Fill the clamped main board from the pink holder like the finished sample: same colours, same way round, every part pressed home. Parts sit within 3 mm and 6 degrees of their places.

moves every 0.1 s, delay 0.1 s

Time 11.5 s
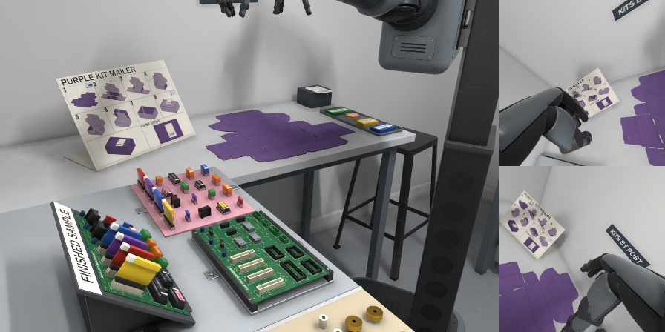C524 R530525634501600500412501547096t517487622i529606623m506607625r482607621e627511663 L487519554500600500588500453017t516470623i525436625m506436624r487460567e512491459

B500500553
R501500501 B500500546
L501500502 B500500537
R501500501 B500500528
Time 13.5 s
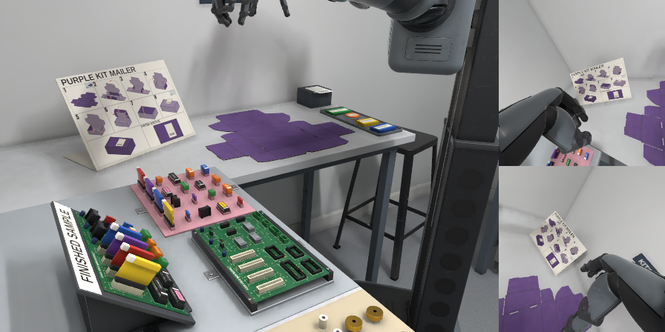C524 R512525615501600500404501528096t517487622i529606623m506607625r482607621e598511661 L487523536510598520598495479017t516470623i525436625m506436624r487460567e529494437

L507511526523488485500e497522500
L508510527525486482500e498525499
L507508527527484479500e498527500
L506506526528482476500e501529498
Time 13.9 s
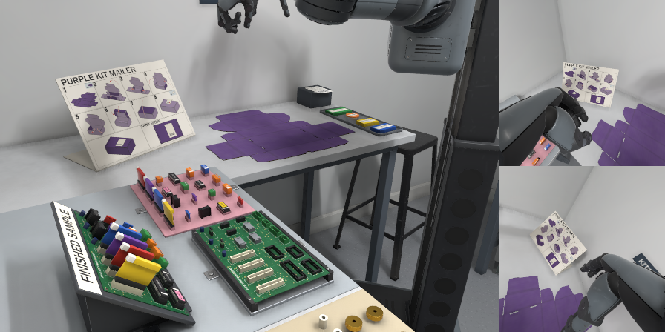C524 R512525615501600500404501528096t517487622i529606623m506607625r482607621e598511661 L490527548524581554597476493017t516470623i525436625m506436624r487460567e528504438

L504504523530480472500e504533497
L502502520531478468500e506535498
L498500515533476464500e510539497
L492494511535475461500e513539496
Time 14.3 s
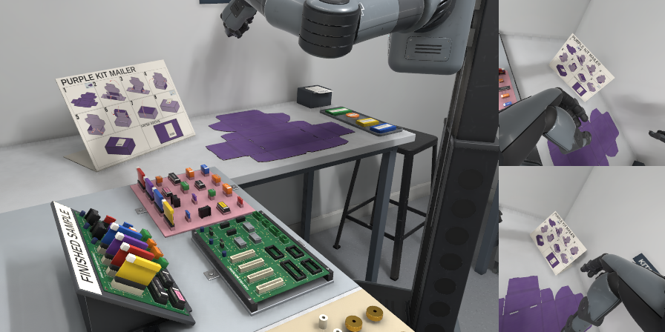C524 R512526615501600500404501528096t517487622i529606623m506607625r482607621e598511661 L491526559527536589579438501017t516470623i525436625m506436624r487460567e529517438

L489477513541476457500e511538502
L488452516549481456500e507535508
L483436513554485456500e502532516
L475434502554487454500e500530519
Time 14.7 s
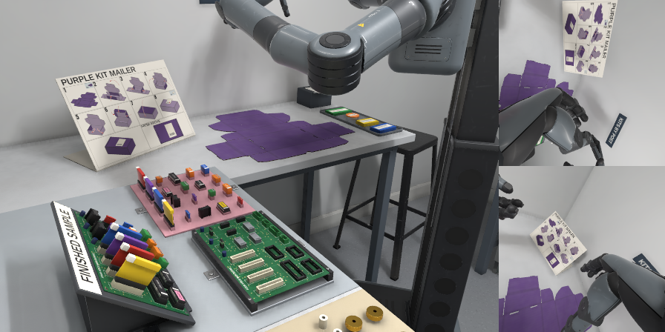C524 R512525615501600500404501528096t517487622i529606623m506607625r482607621e598511661 L485510565496464593532411467018t516470623i525436625m506436624r487460567e533533439

L466441489554489452500e501530521
L458454476555490450500
L452473467555491449500
L449492462554492449500
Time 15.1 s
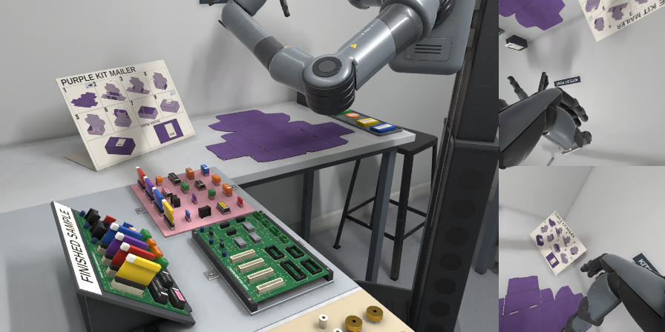C524 R512525615501600500404501528096t517487622i529606623m506607625r482607621e598511661 L467486557441429540490457410018t516470623i525436625m506436624r487460567e533545447

L450510461553492450500e507527525
L453529462552492450500e508525525
L459544467551492452500e509523525
L467556472548491453500e509521526
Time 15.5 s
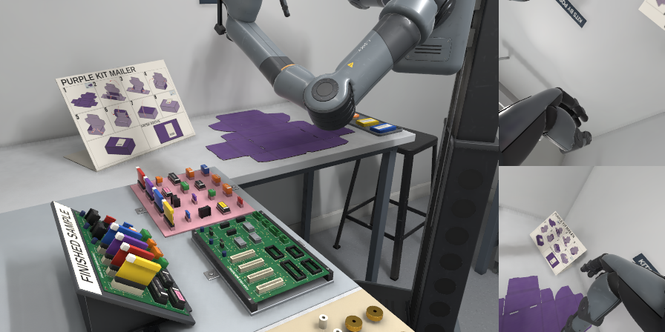C524 R512525615501600500404501528096t517487622i529606623m506607625r482607621e598511661 L445495538402480491500540408018t516470623i525436625m506436624r487460567e536556457

L476563476545489455500e510519525
L485569477541486458500e511517522
L492570474537482462500e512515518
L499568472531479466500e512513514
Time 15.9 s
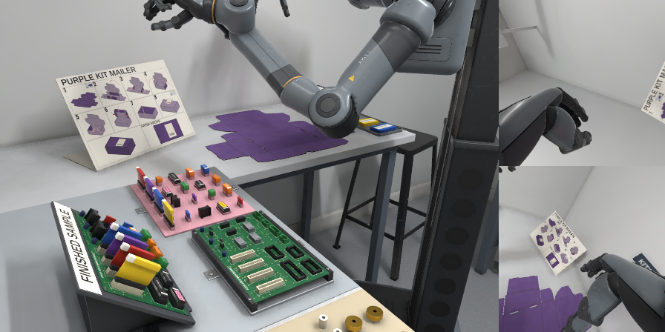C524 R512525615501600500404501528096t517487622i529606623m506607625r482607621e598511661 L436522527412544485545572447018t516470623i525436625m506436624r487460567e540564466

L505565472527479469500e512512512
L510561472523479472500e513511510
L515560467519478474500e515511508
L519558458514476476500e518511505
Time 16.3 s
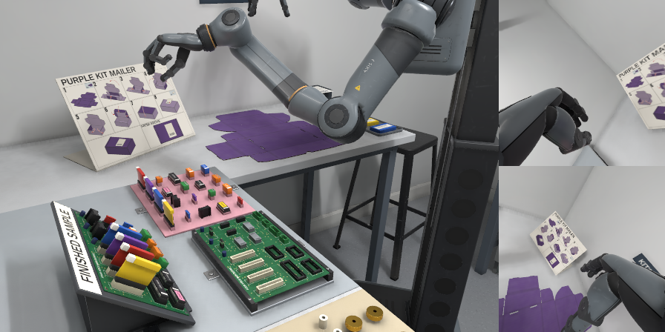C524 R512525615501600500404501528096t517487622i529606623m506607625r482607621e598511661 L439555513451587492587549501018t516470623i525436625m506436624r487460567e546570471

L522555450509476479500
L524549449506478481500
L523540456504482485500
L520530466503486488500
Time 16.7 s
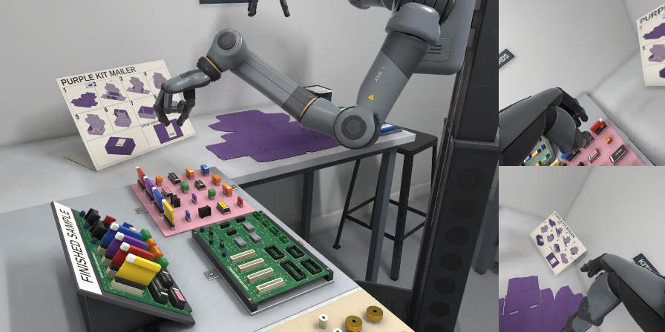C524 R512525615501600500404501528096t517487622i529606623m506607625r482607621e598511661 L450578493481598495591519537018t516470623i525436625m506436624r487460567e555575472

L516521476501490492500
L510512486500494495500
L504505494
L500501498500499499500
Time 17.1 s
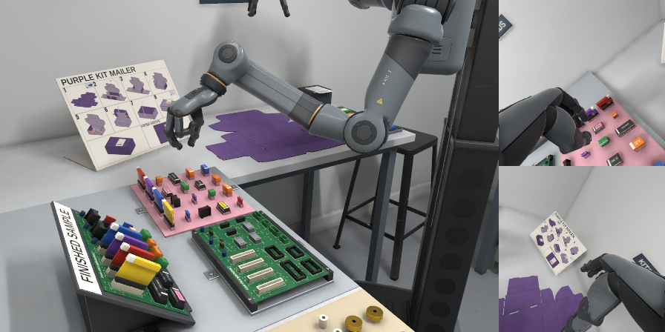C524 R512525615501600500404501528096t517487622i529606623m506607625r482607621e598511661 L457587484492600496587509549018t516470623i525436625m506436624r487460567e560577472

hold
hold
L498503499500500501500
L497509497501500501500
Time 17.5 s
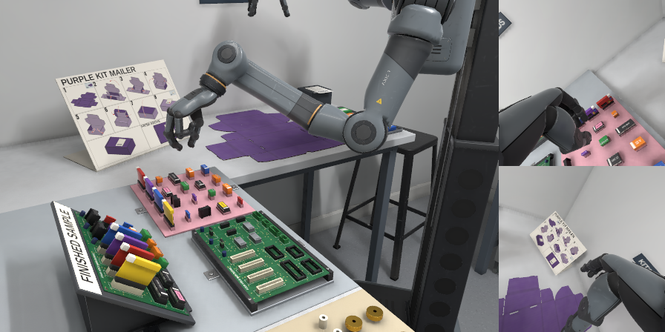C524 R512525615501600500404501528096t517487622i529606623m506607625r482607621e598511661 L456587484492600496587509549018t516470623i525436625m506436624r487460567e560577472

L496526497501500501500
L497541498501500501500
L499540499
L500528499
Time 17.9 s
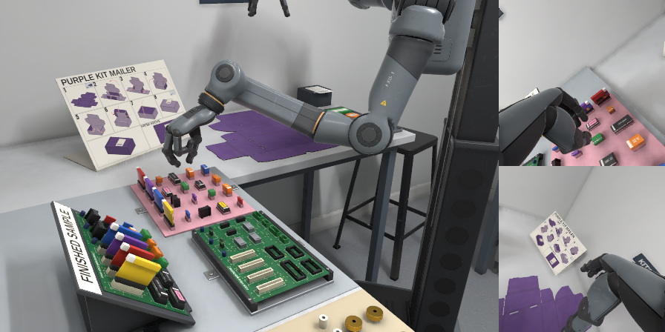C524 R512525615501600500404501528096t517487622i529606623m506607625r482607621e598511661 L455599483492600497586509550018t516470623i525436625m506436624r487460567e563578472

L500516501
L500509501
L500504500
hold
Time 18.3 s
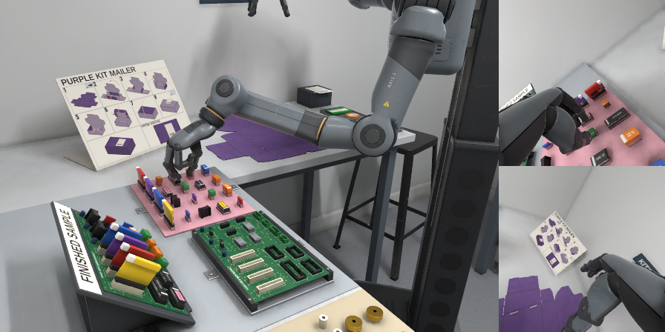C524 R512525615501600500404501528096t517487622i529606623m506607625r482607621e598511661 L455606483491600497586509550018t516470623i525436625m506436624r487460567e565578472

L500501500
hold
hold
hold
L501507499
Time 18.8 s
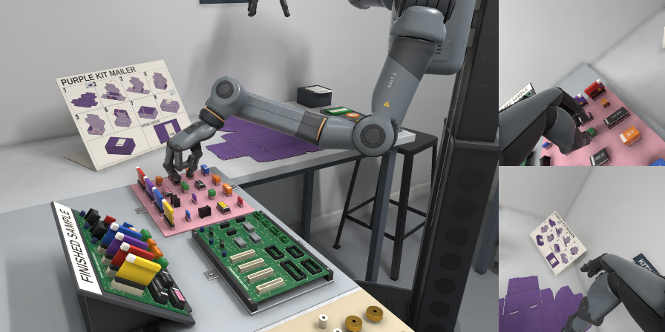C524 R512525615501600500404501528096t517487622i529606623m506607625r482607621e598511661 L455606483491600497586509550018t516470623i525436625m506436624r487460567e565579472

L501513499
L501514500
L500511500
L500507500
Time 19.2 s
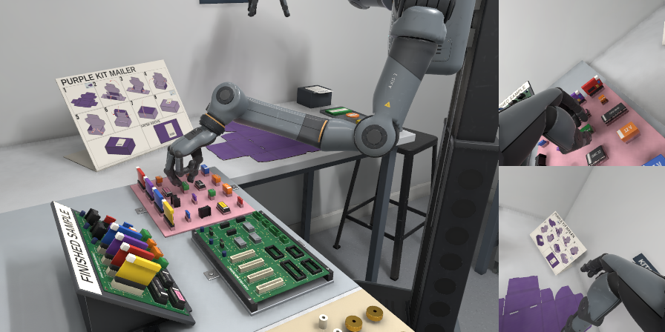C524 R512525615501600500404501528096t517487622i529606623m506607625r482607621e598511661 L455610483491600497586509550018t516470623i525436625m506436624r487460567e566579472

L500504500
L500502500
hold
L500501500
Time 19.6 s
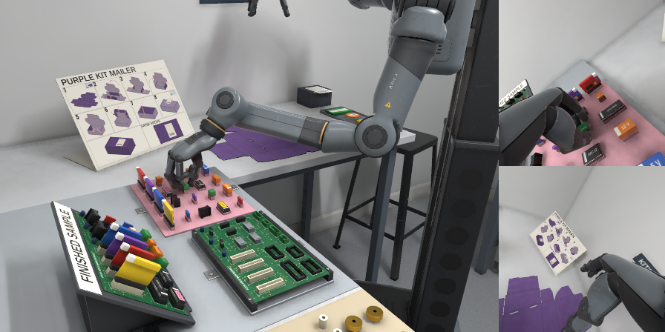C524 R512525615501600500404501528096t517487622i529606623m506607625r482607621e598511661 L455613483491600497586509550018t516470623i525436625m506436624r487460567e567579472

hold
hold
hold
Lt500496500i500505500m500505500
hold
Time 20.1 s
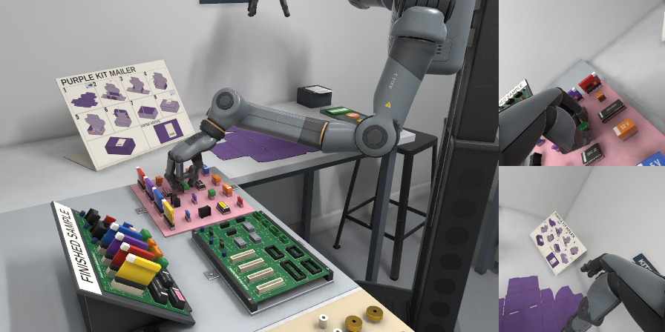C524 R512525615501600500404501528096t517487622i529606623m506607625r482607621e598511661 L455613483491600497586509550017t516470623i525436625m506436624r487460567e567579472

Lt500496500i500505500m500505500
Lt500501500i500502500m500501500
Lt501496499i500502499m500502499r500500499
Lt501490497i500504498m500504498r500500497
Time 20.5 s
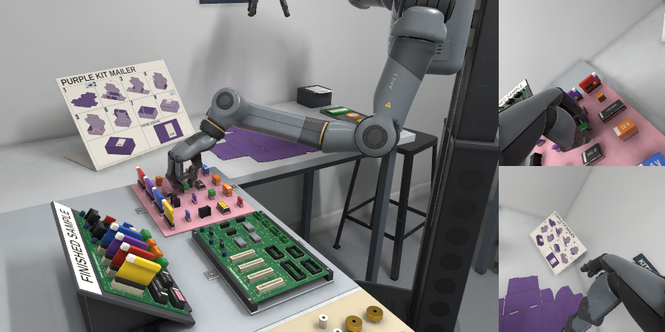C524 R512525615501600500404501528096t517487622i529606623m506607625r482607621e598511661 L455613483491600497586509550012t516469624i525440625m506440625r487460567e567579472

Lt502486496i500506498m500506497
Lr500500497
L500495500r500500497
L501487499i499507498r500500497e499499495
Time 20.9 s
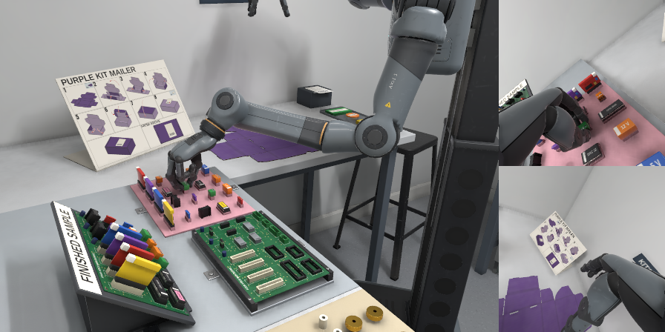C524 R512525615501600500404501528096t517487622i529606623m506607625r482607621e598511661 L455613483491600497586509550009t517466623i525440625m506440624r487460564e567579472

L507479493r500500497
L518475484r500500497
L530476473501500500500
L539481465r500499497
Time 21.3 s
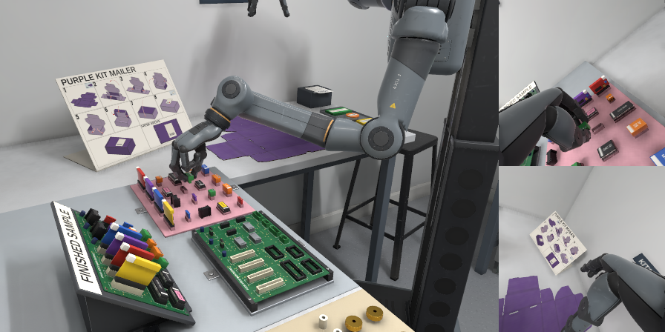C524 R512526615501600500404501528096t517487622i529606623m506607625r482607621e598511661 L460604479491600497586509550009t517466623i525441625m506441624r487460560e569579469

L544487460
L546492458
L547497458500501499500r500499499e551492479
L547500459e553488481
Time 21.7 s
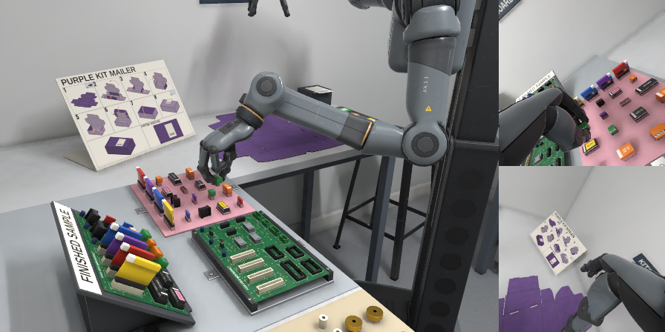C524 R512525615501600500404501528096t517487622i529606623m506607625r482607621e598511661 L479599462490600498587509549009t517466623i525441625m506441624r487459558e588579461

L544504461e551486486
L539508466
L529511475
L516512486501500499500
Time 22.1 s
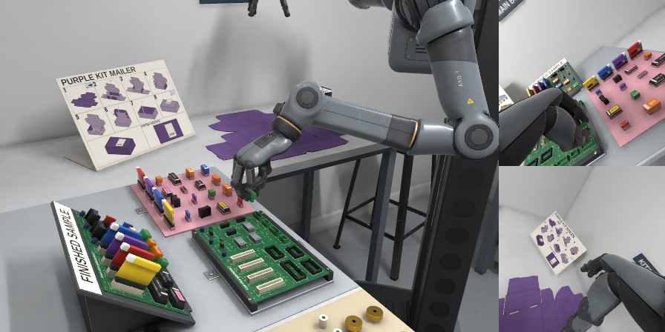C524 R512525615501600500404501528096t517487622i529606623m506607625r482607621e598511661 L497601447491600498587509548009t517466623i525441625m506441624r487458557e609574455

L506510494
L501508498
L500505500
hold
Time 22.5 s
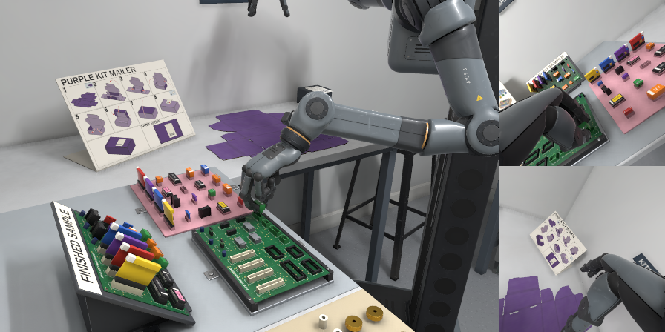C524 R512525615501600500404501528096t517487622i529606623m506607625r482607621e598511661 L499605444491600499587508548009t517466623i525441625m506441624r487458557e615572455

L500501500
L500501500
hold
hold
L499502501500502499500
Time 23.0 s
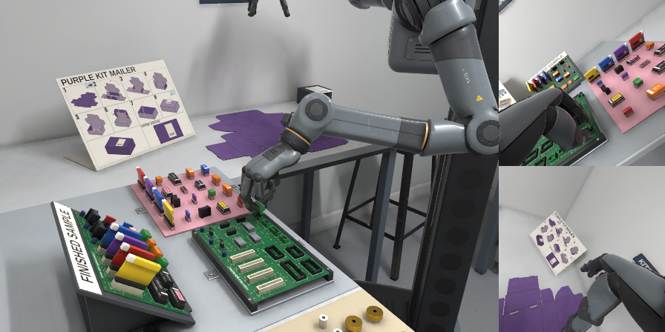C524 R512525615501600500404501528096t517487622i529606623m506607625r482607621e598511661 L499605444491600499587508548009t517466623i525441625m506441624r487458557e615572456

L499504501500503498500
L499503501
L499502501
L499502500500501500500
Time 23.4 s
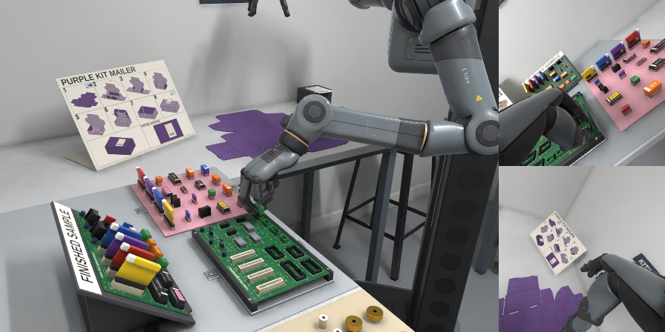C524 R512525615501600500404501528096t517487622i529606623m506607625r482607621e598511661 L499606445493600499589506546009t517466623i525441625m506441624r487458557e614572455

L500503500
L501503500500500500500t500488496r500499499
L500503500
hold
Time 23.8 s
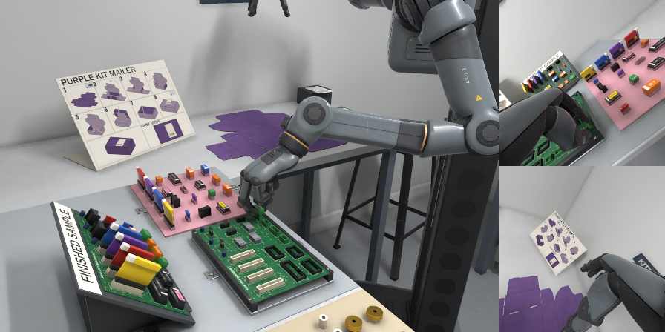C524 R512525615501600500404501528096t517487622i529606623m506607625r482607621e598511661 L499608445493600499589506545009t516466623i525441625m506441624r486457557e614572455

L500501500
hold
hold
L500503500t502485495i499508497m500507497r500500501
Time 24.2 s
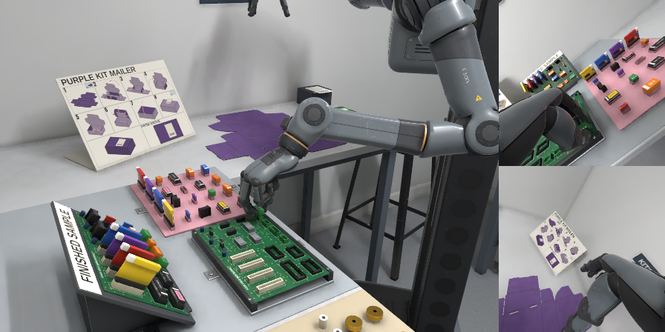C524 R512525615501600500404501528096t517487622i529606623m506607625r482607621e598511661 L499608445493600499589506545009t516466623i525441625m506441624r486457556e614572455

L500505500t503476490i499513495m500511495
L500505500t504472488i499515494m500513494
L500507500t504471488i499515494m500513494
L500509499t504472488
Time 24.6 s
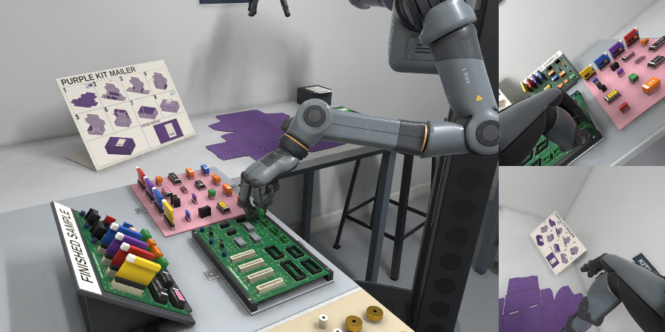C524 R512525615501600500404501528096t517487622i529606623m506607625r482607621e598511661 L499609445493600499589507545008t516465623i525441624m506441624r486457557e614572455

L500510499r500500499
L500512499
L500513499
L500513499
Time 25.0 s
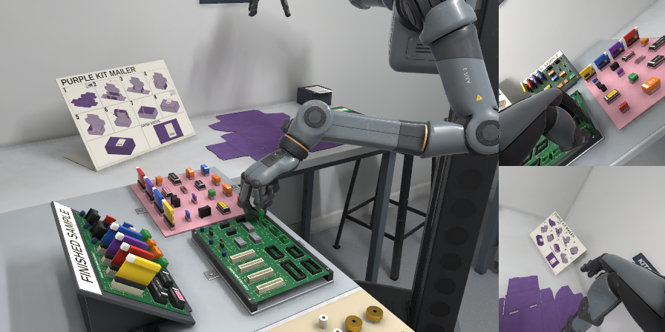C524 R512525615501600500404501528096t517487622i529606623m506607625r482607621e598511661 L499609445492600498589508545008t516465623i525441624m506441624r486457556e614572455

hold
L500509499
L500505499
L499503499
L500501499
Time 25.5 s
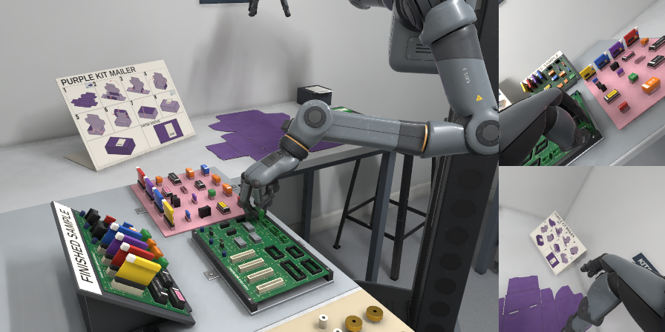C524 R512525615501600500404501528096t517487622i529606623m506607625r482607621e598511661 L499609445493600499589507545008t516465623i525441624m506441624r486457556e614572455

hold
hold
L500501500
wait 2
Lt502485495i499508497m500507497
Lt500499500i500501500m500501500
Lt500501500i500499500m500499500
Lt500501500i500498500m500498500
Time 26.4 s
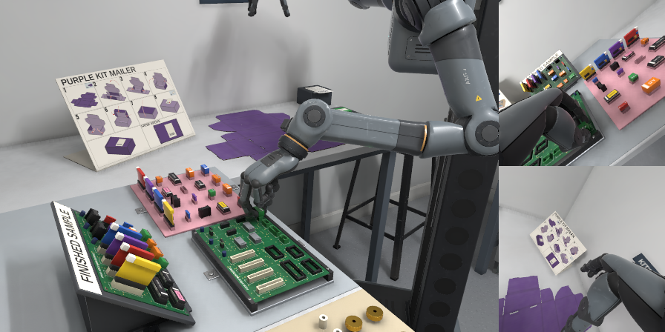C524 R512525615501600500404501528096t517487622i529606623m506607625r482607621e598511661 L499609445493600499589507545009t516466623i525440625m506441624r486457556e614572455

Lt500502500i500498500m500498500
Li500498500m500498500
Lt500502500i500498500m500498500
hold
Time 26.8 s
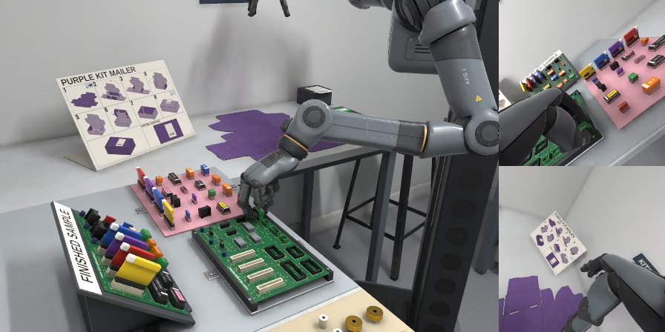C524 R512525615501600500404501528096t517487622i529606623m506607625r482607621e598511661 L499609445493600499589506545014t516469623i525438625m506438624r486457556e614572455

L499495501r500502504
L498487502t501501500i500499500m500499500r500503506
L492481513r500502508
L484482530500499500500e478509504
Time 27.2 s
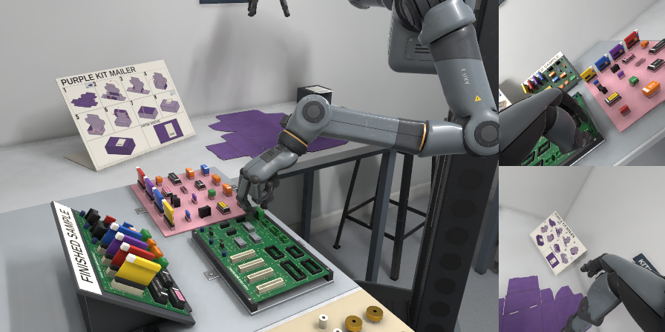C524 R512525615501600500404501528096t517487622i529606623m506607625r482607621e598511661 L499606446493600499589506545017t516470623i525436625m506437624r487460561e613572455

L476486545499499501500r500500504e469514510
L472491554499499501500r500500503e463516517
L470496558499499501500e460515522
L470499559499499501500e459512525
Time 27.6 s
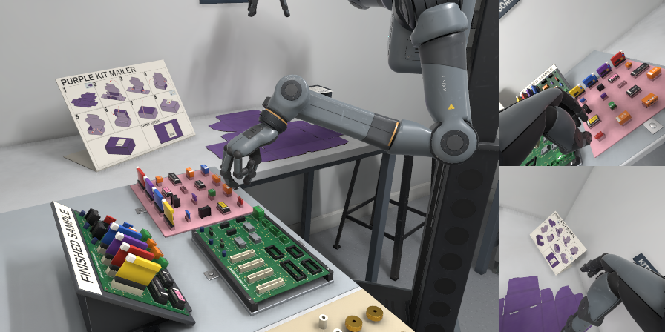C524 R512525615501600500404501528096t517487622i529606623m506607625r482607621e598511661 L488601465492600498588508547018t517470623i525436625m506436624r487460566e601577459

L472503556500499501500e462509526
L473506553500499501500e463504518
L479509543500499501500e468500507
L487511526500499501500e481499503
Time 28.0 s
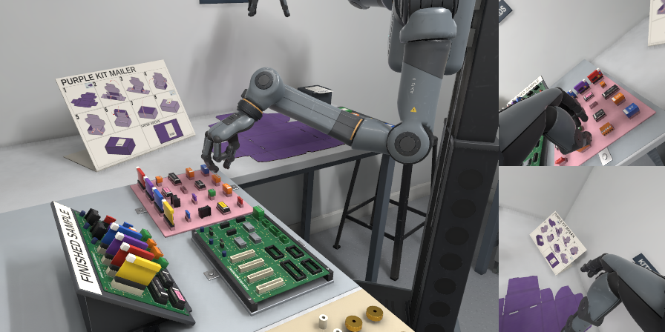C524 R512525615501600500404501528096t517487622i529606623m506607625r482607621e598511661 L476602489491600497587509549018t517470623i525436625m506436624r487460567e584581469

L494510512
L498507504
L500505501
L501503500
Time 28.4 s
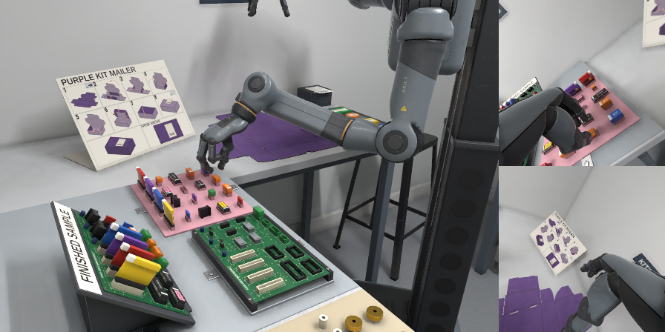C524 R512525615501600500404501528096t517487622i529606623m506607625r482607621e598511661 L473606493491600497586510549018t517470623i525436625m506436624r487460567e579581470

hold
L500501500
hold
hold
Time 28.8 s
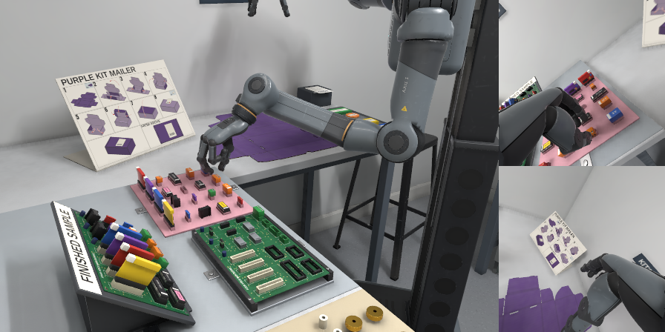C524 R512525615501600500404501528096t517487622i529606623m506607625r482607621e598511661 L473607493491600497586510549018t517470623i525436625m506436624r487460567e579581470

hold
L500507499
L500513499
L501513500
L501510500
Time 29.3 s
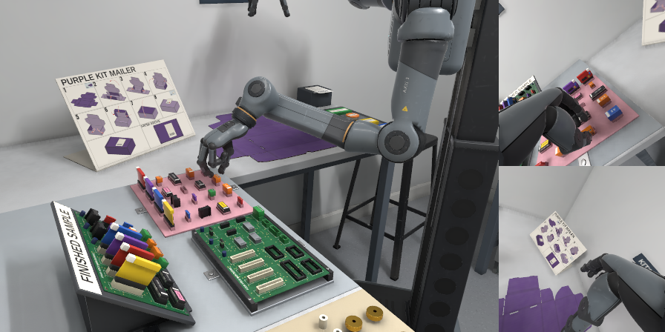C524 R512525615501600500404501528096t517487622i529606623m506607625r482607621e598511661 L473610493491600497587509549018t517470623i525436625m506436624r487460567e580581470

L500507500
L500504500
hold
L500501500
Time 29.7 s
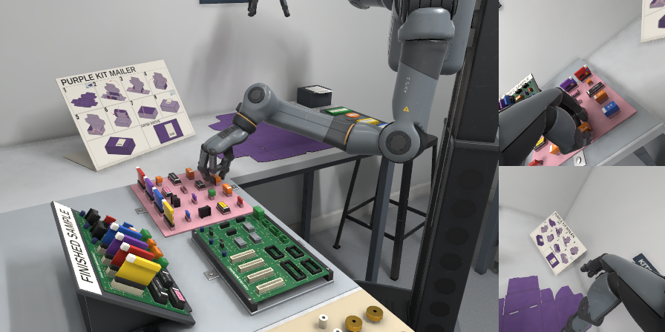C524 R512525615501600500404501528096t517487622i529606623m506607625r482607621e598511661 L473613493491600497586509549018t517470623i525436625m506436624r487460567e581581470

L500501500
hold
hold
Lt500496500i500505500m500505500
hold
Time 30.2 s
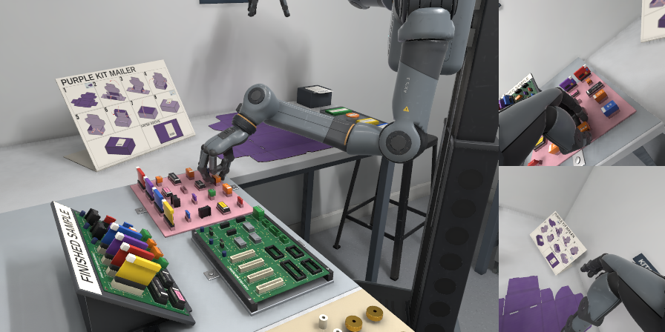C524 R512525615501600500404501528096t517487622i529606623m506607625r482607621e598511661 L473613493491600497586510549018t517470623i525436625m506436624r487460567e581581470

Li500505500
Lt500501500i500504500
Lt500496499i500502499m500502499r500500499
Lt501491497i500504498m500504498r500500497
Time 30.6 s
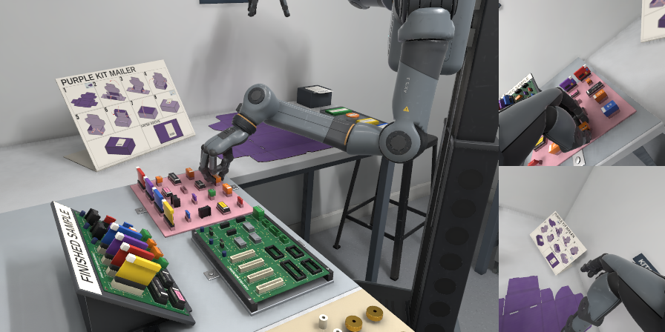C524 R512525615501600500404501528096t517487622i529606623m506607625r482607621e598511661 L473613493491600497586510549012t517469624i525440625m506440625r487460567e581581470

Lt501486496i500505498m500505498
Lm500505498r500500497
L500496500i500506498r500500497
L501488499t502489497m500506498r500500497
